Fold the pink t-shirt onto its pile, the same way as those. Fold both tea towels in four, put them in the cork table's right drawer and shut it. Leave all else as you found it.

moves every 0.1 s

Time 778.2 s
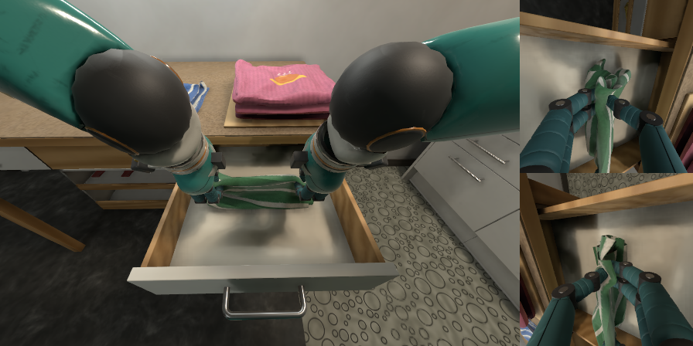C546 R524566307499590545502545410000t500494645i512508647m488507647e596496273 L477568307498590545498455589000t500507644i512490647m488490646e417473284 E500546

R500509493 L500509494
R500510493 L500510493
R501510493 L500509493
R501509493 L500509493
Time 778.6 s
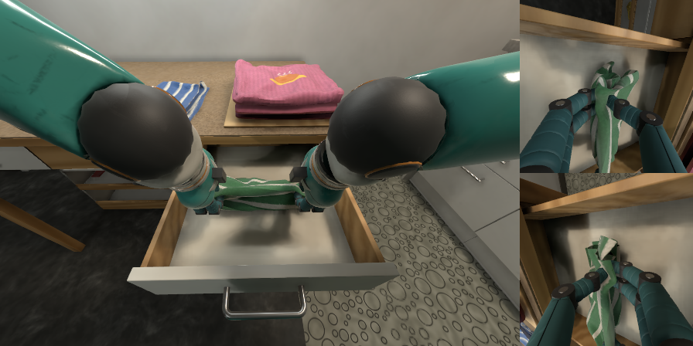C546 R524571304499590545502545411000t500494645i512508647m488507647e596499271 L477572304498590545498455589000t500507644i512490647m488490646e418477284 E500546

R500509493 L500510493
R500510493 L500509493
R500510493 L500509493e503506500
R500510493 L500509493
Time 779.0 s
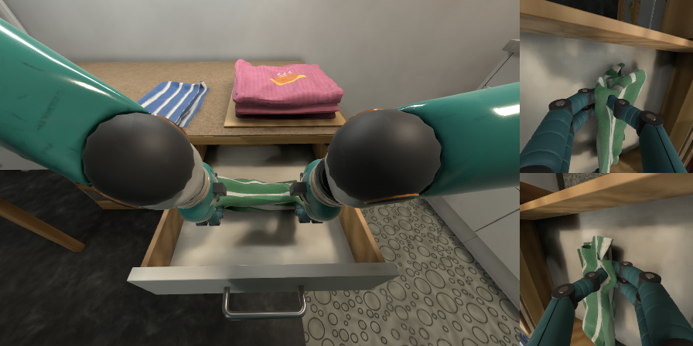C546 R524575301499589545502545411000t500494645i512508647m488507647e596502270 L477577300498590544498455590000t500507644i512490647m488490646e418480283 E500546

R501510492499500500500 L500509493499500500500
R500509493498500500500 L500509493498500500500
R500509493498500500500 L500509493498500500500
R500509492498500500500 L500509492498500500500
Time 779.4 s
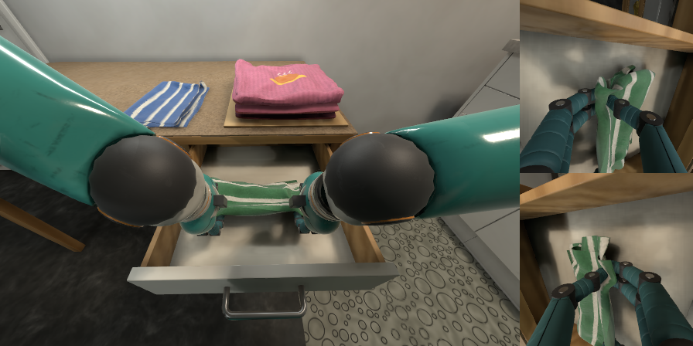C546 R524579298499590543502543410000t500494645i512508647m488507647e595504269 L477580298498590543498457590000t500507644i512490647m488490646e419483283 E500546

R501509492497500500500 L501508492498500500500
R501509493 L501508493498500500500
R500509494498500500500 L500508493498500500500
R500505496
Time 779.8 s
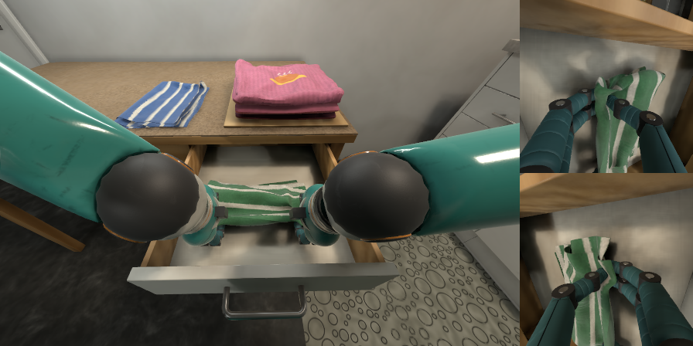C546 R524583294499592539502539408000t500494645i512508647m488507647e595506267 L477584294498592540498460592000t500507644i512490647m488490646e419486282 E500546

L500501499
hold
hold
R500491505 L500491506
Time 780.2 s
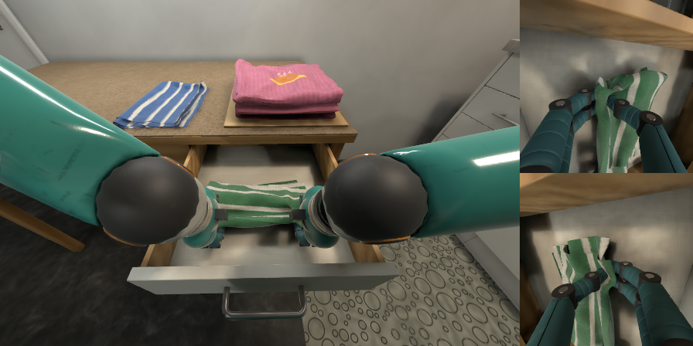C546 R524584294499592539502539408000t500494645i512508647m488507647e595506267 L477584293498592540498460592000t500507644i512490647m488490646e419486282 E500546

R500482511 L500483511500500499500e498482504
R500479514501499500500 L500479513
R500480513 L499480513
R499480513 L500480513
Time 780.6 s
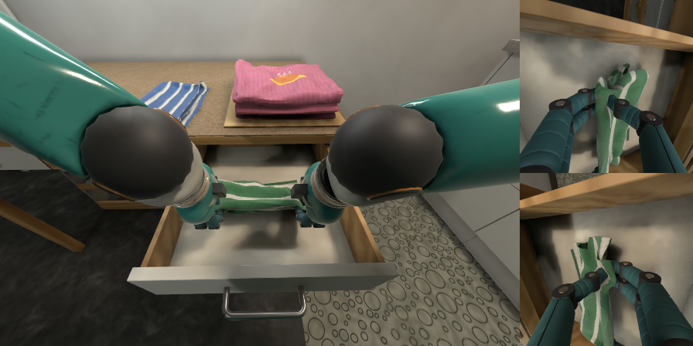C546 R524574300499592540503540408000t500494645i512508647m488507647e596501270 L477575299499592540497460592000t500507644i512490647m488490646e418479283 E500546

R499479513501500500500 L500480513501500500500
R500479513 L500480513
R500480513500500500500 L499480513500501500500e497480503
R499480514499500500500 L499479514499501500500
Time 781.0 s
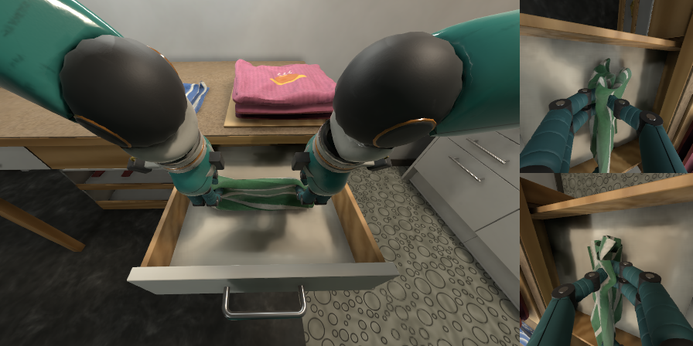C546 R524565305499592540503540408000t500494645i512508647m488507647e597495273 L477566305499592540498460592000t500507644i512490647m488490646e416471284 E500546

R499479514498500500500 L500479513498500500500
R500478514498500500500 L500478514498499500500
R500479513498500500500 L499480514498500500500
R500480513498500500500 L499480514498500500500
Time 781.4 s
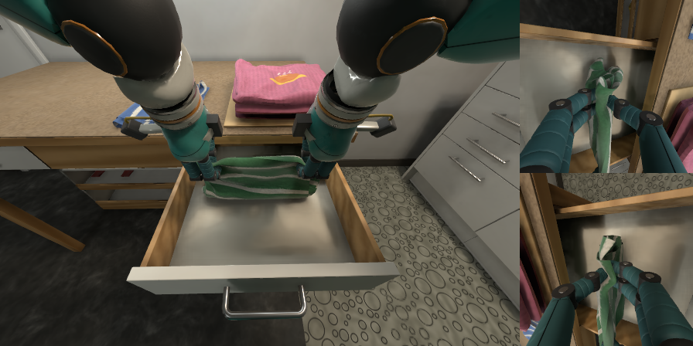C546 R524556311499593537503537407000t500494645i512508647m488507647e597489276 L477557311499593537498463593000t500507644i512490647m488490646e415463285 E500546

R499480515498500500500 L500480514498500500500e500481499
R500481515498500500500 L500481515498500500500
R500481515498500500500 L499482515498500500500
R500483516498500499500 L499483516498500500500
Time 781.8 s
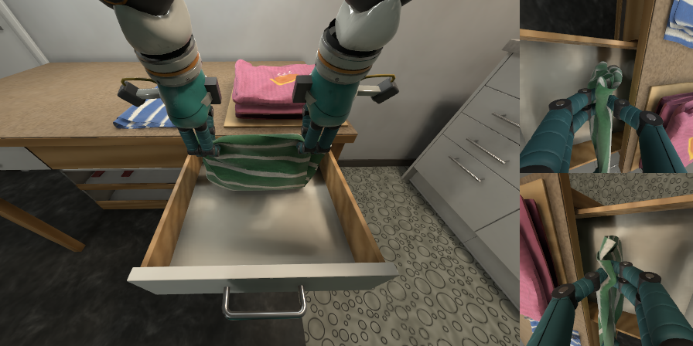C546 R524548318499594534503534406000t500494645i512508647m488507647e596483278 L477549318500594534498466594000t500507644i512490647m488490646e415456284 E500546

R499483517498500500500 L500482517
R499483518 L500483518499500500500
R500485519499500500500 L499484519498500500500
R500485520 L499486519
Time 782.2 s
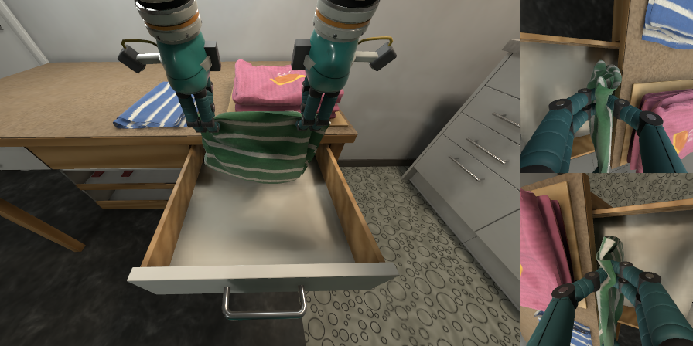C546 R523540326499595532503532405000t500494645i512508647m488507647e593478280 L477542326500595532498468595000t500507644i512490647m488490646e415452284 E500546

R500487518499500500500 L500487519499500500500
R500492511 L500492512
L500497504
hold
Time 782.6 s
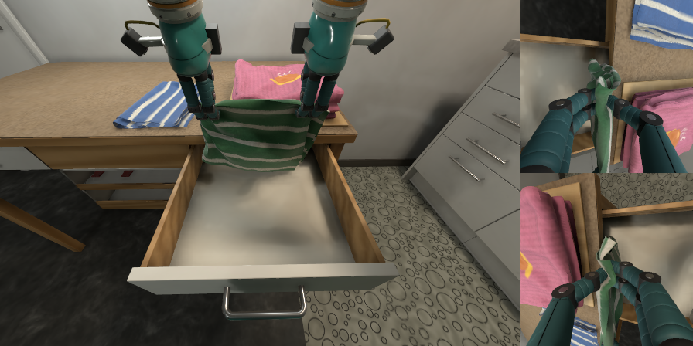C546 R523538330499595532503532405000t500494645i512508647m488507647e592476282 L477539330499595531498469595000t500507644i512490647m488490646e416451284 E500546

R500499500
hold
hold
hold
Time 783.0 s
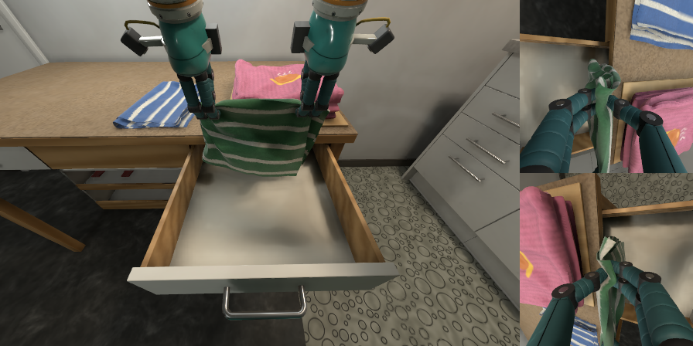C546 R523537330499595532503532405000t500494645i512508647m488507647e592476282 L477539330499595531498469595000t500507644i512490647m488490646e416451284 E500546

hold
hold
hold
hold
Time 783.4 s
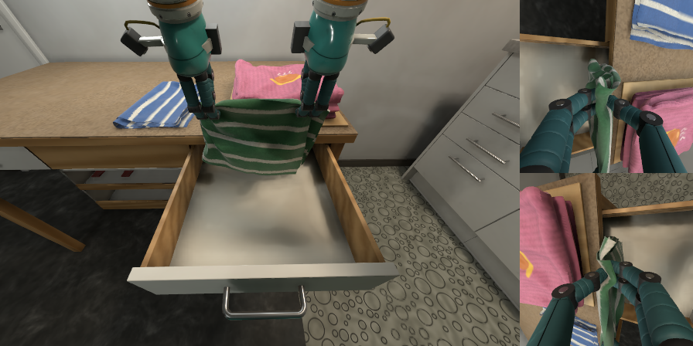C546 R523537330499595532503532405000t500494645i512508647m488507647e592476282 L477539330499595531498469595000t500507644i512490647m488490646e416451284 E500546

hold
hold
hold
hold
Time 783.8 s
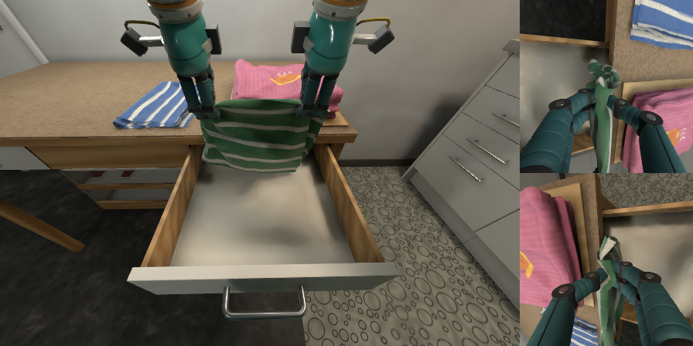C546 R523537330499595532503532405000t500494645i512508647m488507647e592476282 L477539330499595531498469595000t500507644i512490647m488490646e416451284 E500546

hold
hold
hold
hold
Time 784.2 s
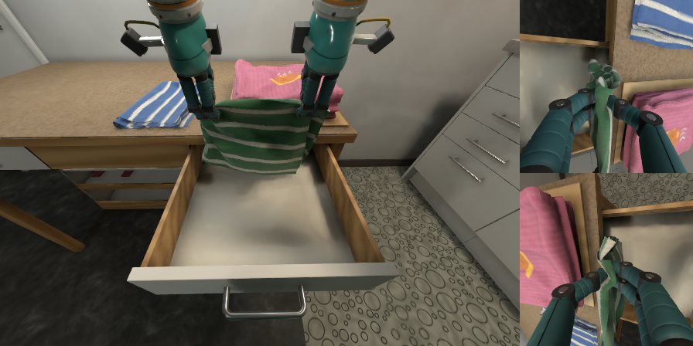C546 R523537330499595532503532405000t500494645i512508647m488507647e592476282 L477539330499595531498469595000t500507644i512490647m488490646e416451284 E500546

hold
hold
L500501500
R499502501 L500507500e502501501
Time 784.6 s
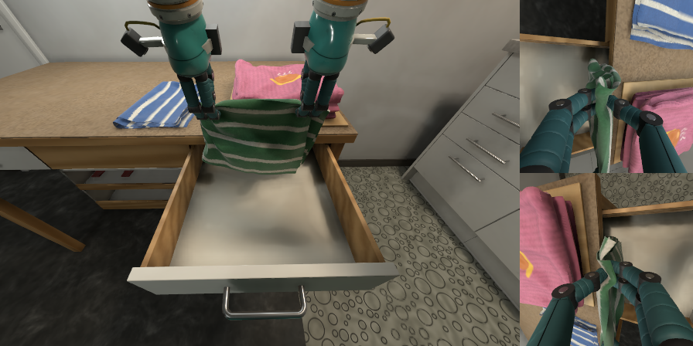C546 R523537330499595532503532405000t500494645i512508647m488507647e592476282 L477539330500595531498469595000t500507644i512490647m488490646e416451284 E500546

R499504501500500499500 L500513500e504505502
R500507501 L500515501501499500500e503508502
R500507500 L501515501e503509502
R500510497501500500500 L501516499502500500500
